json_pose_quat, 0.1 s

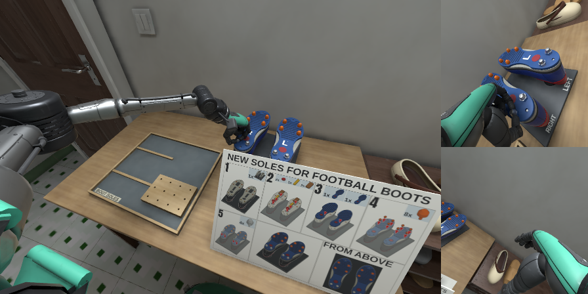R 481 -335 550, 0 0 -100, 100 0 0, 96, tips 15 -12 123, 21 106 124, 4 106 125, -13 107 122, -28 104 102. L 564 140 133, 0 1 -100, -78 62 1, 3, tips 17 -33 106, 18 -60 108, 6 -43 68, -10 -40 60, -21 -40 54. Base. Head 20 39. Camera 128 29 556, 66 27 -70, 34 -94 -4
{"right": {"position": [0.481, -0.335, 0.550], "rotation": [0.002, -0.706, -0.708, 0.001], "gripper": 0.096, "thumb": [0.015, -0.012, 0.123], "index": [0.021, 0.106, 0.124], "middle": [0.004, 0.106, 0.125], "ring": [-0.013, 0.107, 0.122], "little": [-0.028, 0.104, 0.102]}, "left": {"position": [0.564, 0.140, 0.133], "rotation": [0.000, -0.435, 0.900, 0.004], "gripper": 0.003, "thumb": [0.017, -0.033, 0.106], "index": [0.018, -0.060, 0.108], "middle": [0.006, -0.043, 0.068], "ring": [-0.010, -0.040, 0.060], "little": [-0.021, -0.040, 0.054]}, "base": [0.000, 0.000, 0.000], "head": [0.349, 0.681]}

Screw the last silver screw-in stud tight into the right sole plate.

{"right": {"position": [0.480, -0.335, 0.551]}, "left": {"rotation": [0.001, -0.272, 0.962, -0.001], "gripper": 0.000, "thumb": [0.019, -0.042, 0.102], "index": [0.020, -0.048, 0.102], "middle": [0.006, -0.043, 0.065], "ring": [-0.010, -0.041, 0.057], "little": [-0.021, -0.041, 0.052]}, "base": [0.000, 0.000, 0.001]}
